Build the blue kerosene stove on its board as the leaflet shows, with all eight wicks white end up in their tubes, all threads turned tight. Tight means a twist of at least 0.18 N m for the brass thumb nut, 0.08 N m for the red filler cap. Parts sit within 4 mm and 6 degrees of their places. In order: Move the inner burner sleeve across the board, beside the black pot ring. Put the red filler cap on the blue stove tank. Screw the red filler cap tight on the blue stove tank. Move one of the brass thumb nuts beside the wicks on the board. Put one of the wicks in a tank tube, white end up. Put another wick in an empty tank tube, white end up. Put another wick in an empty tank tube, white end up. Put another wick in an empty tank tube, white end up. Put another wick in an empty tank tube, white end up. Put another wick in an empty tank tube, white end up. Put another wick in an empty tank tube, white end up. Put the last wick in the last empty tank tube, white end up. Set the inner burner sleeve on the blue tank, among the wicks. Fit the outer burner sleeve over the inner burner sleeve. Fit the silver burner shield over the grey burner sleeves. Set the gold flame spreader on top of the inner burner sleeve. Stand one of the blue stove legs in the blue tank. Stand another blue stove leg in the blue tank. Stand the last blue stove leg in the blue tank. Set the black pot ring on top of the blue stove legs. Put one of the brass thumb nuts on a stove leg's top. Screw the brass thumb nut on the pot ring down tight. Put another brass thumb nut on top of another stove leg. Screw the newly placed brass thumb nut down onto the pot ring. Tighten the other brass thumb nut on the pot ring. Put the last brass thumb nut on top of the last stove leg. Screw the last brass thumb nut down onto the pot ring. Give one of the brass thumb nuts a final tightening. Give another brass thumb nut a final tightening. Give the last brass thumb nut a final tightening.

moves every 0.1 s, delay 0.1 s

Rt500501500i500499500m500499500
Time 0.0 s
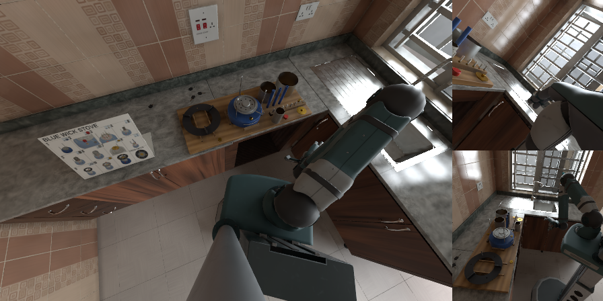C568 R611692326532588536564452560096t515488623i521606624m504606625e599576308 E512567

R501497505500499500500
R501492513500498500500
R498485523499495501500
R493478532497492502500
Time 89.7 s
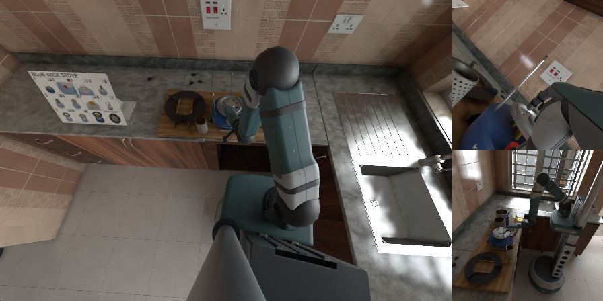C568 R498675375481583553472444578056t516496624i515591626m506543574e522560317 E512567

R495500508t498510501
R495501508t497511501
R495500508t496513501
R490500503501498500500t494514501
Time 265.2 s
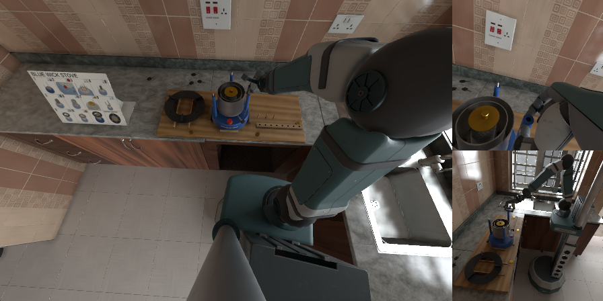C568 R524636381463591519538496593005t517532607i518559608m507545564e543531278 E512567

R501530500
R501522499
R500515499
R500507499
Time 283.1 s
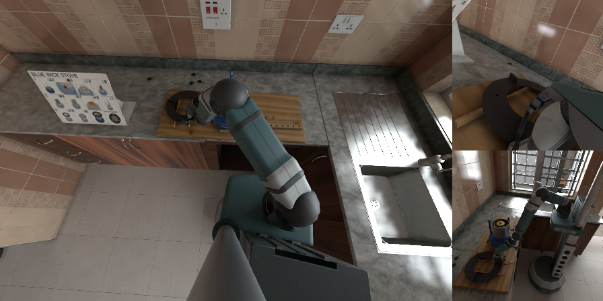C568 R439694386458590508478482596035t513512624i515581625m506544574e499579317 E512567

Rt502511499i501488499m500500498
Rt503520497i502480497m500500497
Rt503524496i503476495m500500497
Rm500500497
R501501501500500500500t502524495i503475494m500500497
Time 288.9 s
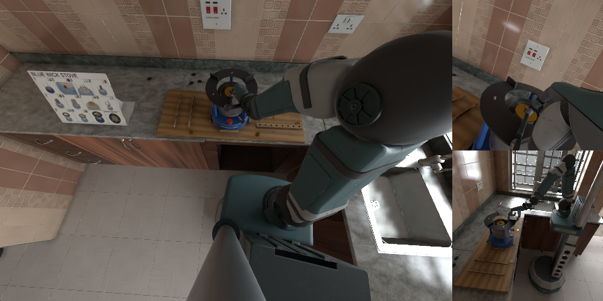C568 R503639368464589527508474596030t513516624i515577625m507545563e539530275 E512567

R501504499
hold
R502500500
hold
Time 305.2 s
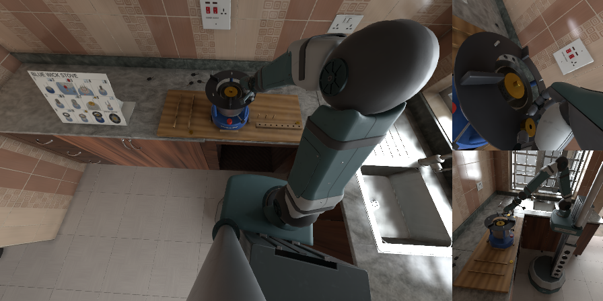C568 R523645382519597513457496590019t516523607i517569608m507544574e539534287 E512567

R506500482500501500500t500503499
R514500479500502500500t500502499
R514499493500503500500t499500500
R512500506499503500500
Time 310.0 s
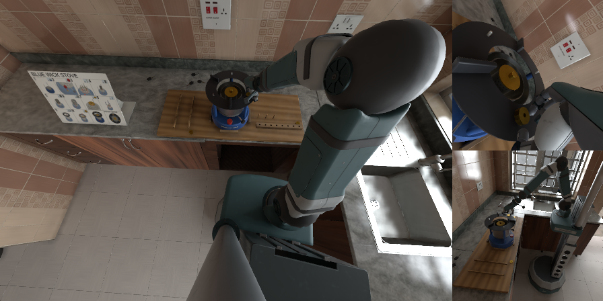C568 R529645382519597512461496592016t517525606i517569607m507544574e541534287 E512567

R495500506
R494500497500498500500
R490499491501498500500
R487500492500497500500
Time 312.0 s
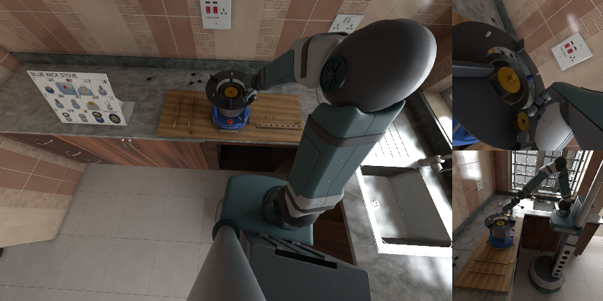C568 R527646383519597512460497592017t515523607i517567607m507544574e541535287 E512567

R486500498500497500500t503501499
R485501504500497500500
R493500498t502502498
R506500483500501500500
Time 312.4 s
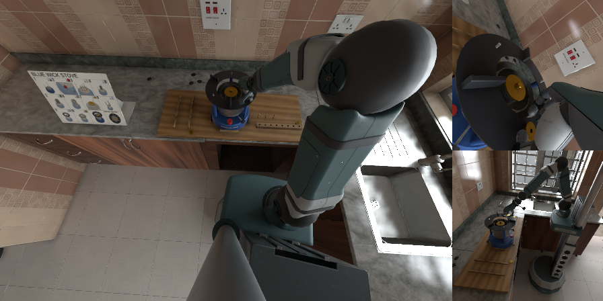C568 R521645382519597514456496590018t518523607i517569608m507544574e539534287 E512567

R513500479500502500500
R513499493500503500500t499500500
R512500506499503500500
R515501507499504500500
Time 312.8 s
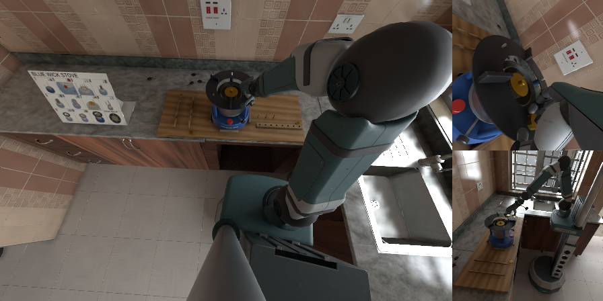C568 R525645377519597514458496590018t518525606i517573608m507544574e541533284 E512567

R516500501500503500500i500496499
R514500496500503500500i500496499
R506500503i500495499
R495500519500500500500i501494498
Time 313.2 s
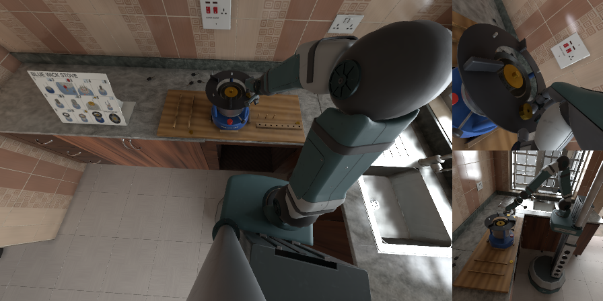C568 R530645378519597512462496592019t517524606i516572608m507544574e542533284 E512567

R488500522500498500500
R488501507500497500500i500501500
R489499493501497500500
R487499491501497500500
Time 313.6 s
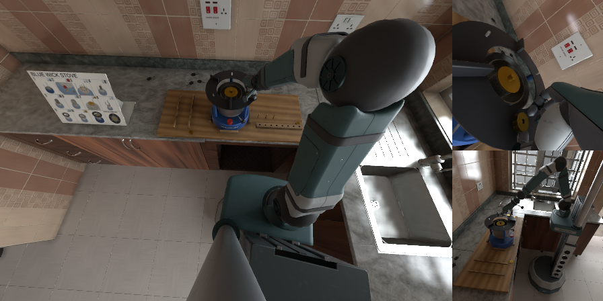C568 R527646383519597512460497592017t515523606i517567607m507544574e540535287 E512567

R486500498500497500500
R486501504500497500500t502501500
R493500498t502502499
R506500483500501500500
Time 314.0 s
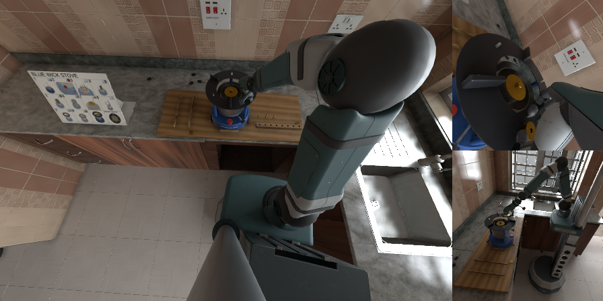C568 R522646382519597513456496590019t517523607i517569607m507544574e539535287 E512567

R513500479500502500500t500502499
R513499493500503500500t499500500
R512500506499503500500
R515501507499503500500
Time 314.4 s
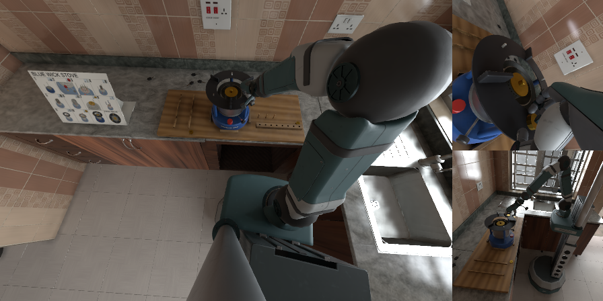C568 R526645378519597513458496591018t518525606i517572608m507544574e541533284 E512567

R516500502500503500500i500496499
R514499496500503500500
R508500500i500495499
R499500510
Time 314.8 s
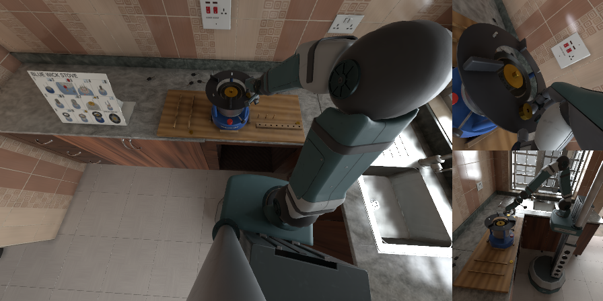C568 R531645378520597512462497592019t517524606i517572608m507544574e542533284 E512567

R494500514501499500500i500495499
Ri500499500
R499500502500500500500i500501500
Ri500502500
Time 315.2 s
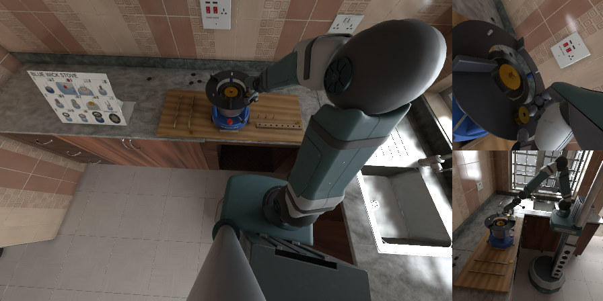C568 R529646382520597512461496592016t517524606i517567607m507544574e541534286 E512567

R500500500i500502500
R498500504
R495500509500499500500
R494500507
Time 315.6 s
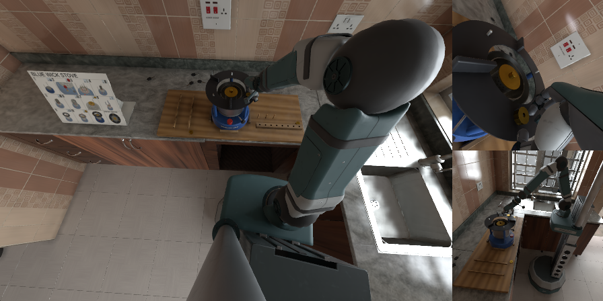C568 R529645383519597512461496592017t517524606i517569607m507544574e541534287 E512567

R493500497500498500500
R490500491501497500500
R487500492501497500500
R486500498500497500500
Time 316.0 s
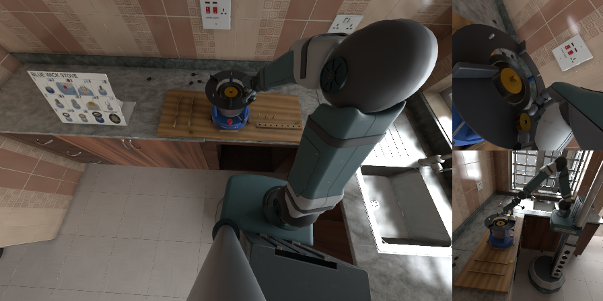C568 R525646382519597513458496591018t515524607i517569607m507544574e540534287 E512567

R486500504500497500500t503501499
R493500499t502502499
R506500483500500500500
R513500479500502500500
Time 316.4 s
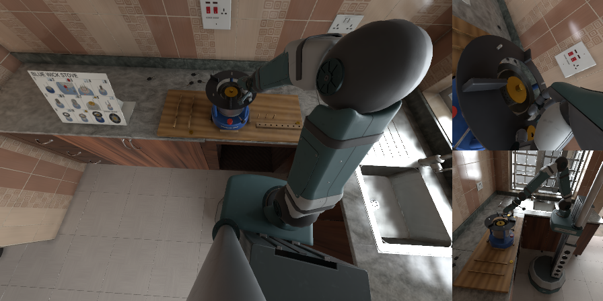C568 R521646382519597514455496589018t518523607i517569607m507544574e539534287 E512567

R513499493500502500500t499500500
R512500506499502500500
R515501508499503500500
R516500502500503500500i499496499
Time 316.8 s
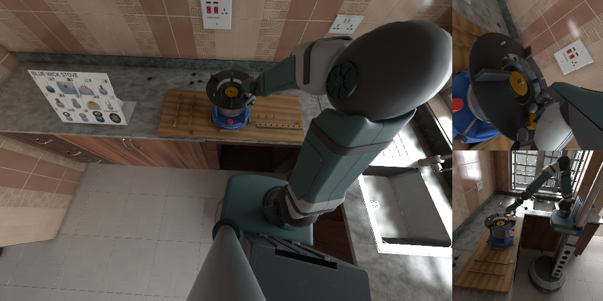C568 R526646378520597513458496591018t518525606i517572608m507544574e541533284 E512567

R514499496501503500500
R506500503i500495499
R495500519500499500500
R488500521500497499500i500496499
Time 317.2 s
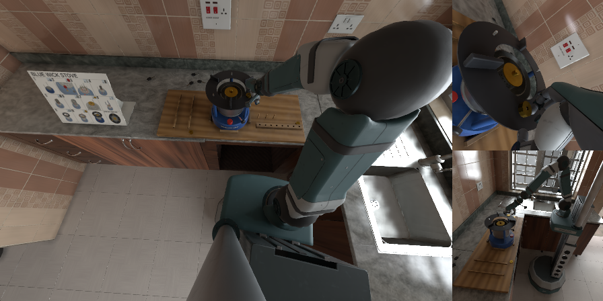C568 R530646379520597513461496592018t517524606i517570608m507544574e542533284 E512567

R488501506500497500500i500501500
R489500493500497500500
R487499491500497500500
R485500498500497500500
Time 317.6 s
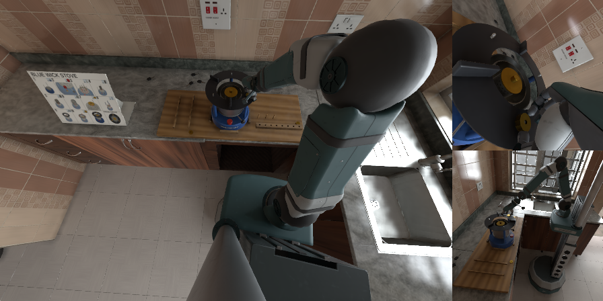C568 R526646382520597513458496590018t515523607i517568607m507544574e540535287 E512567

R485500504500497500500
R494500498t501502499
R507500483500500500500
R514500479500502500500
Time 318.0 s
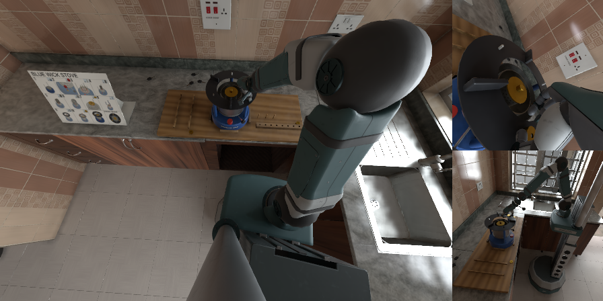C568 R521646381520597514454496589018t518524607i517569607m507544574e539534287 E512567

R513499493501502500500t499500500
R512500506500503500500
R515501508500503500500
R516500502500503500500i500496499
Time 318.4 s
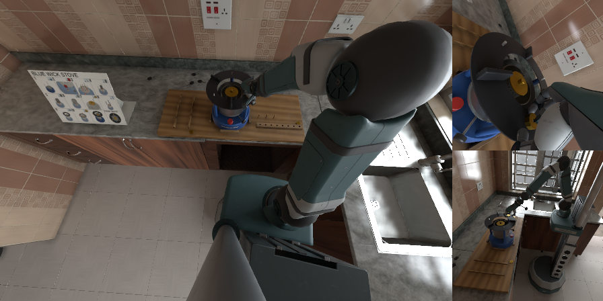C568 R526646378521597514457496590018t517525606i517572608m507544574e541533284 E512567

R514500496500503500500
R506500503
R495500519500499500500i500495499
R487500521500497499500i500496499
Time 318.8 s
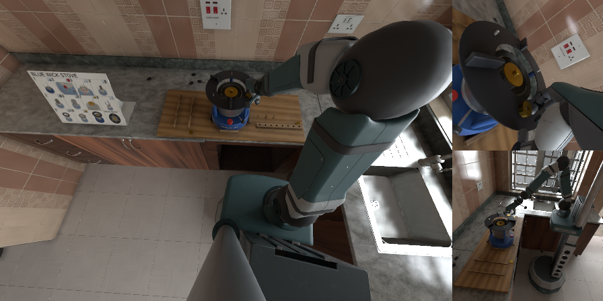C568 R530646380521597513460496592017t517524606i517569607m507544574e541534287 E512567

R487501506500497499500i500500501
R489500493500497500500i500502500
R488499491501497500500
R486499497501497500500t503501499i500501500
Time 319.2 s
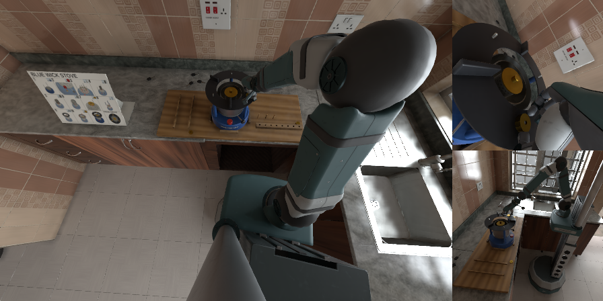C568 R525646382521597514456496590018t515523607i517569607m507544574e539535287 E512567

R485500504500497500500
R492500498t504502498
R505500484500501500500t503504498
R514500480500502500500t501502499
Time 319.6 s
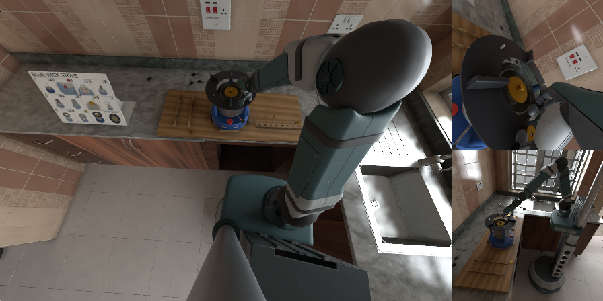C568 R521646381521597515453496588018t518523607i517569608m507544574e539534287 E512567

R514499493500502500500t499500500
R512500506500503500500
R514501508500503500500
R516500502500503500500i500496499
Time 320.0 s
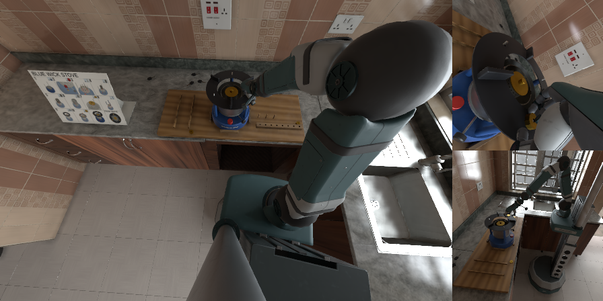C568 R526646378521597515455496589018t518525606i517572608m507544574e541533284 E512567

R515500497500503500500
R508500500i500495499
R499500510500500500500i500495498
R493500513501495497500i500496498
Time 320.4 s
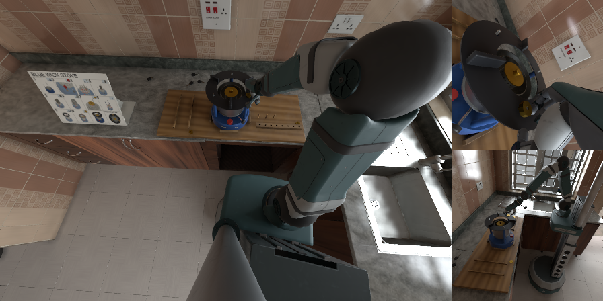C568 R531646379522597514459496591018t517524606i517571608m507544574e542533284 E512567

R491500508502490493500i500499500
R493500501503487490500i500501501
R494500497504486490500i500502501
R495500497505486490500
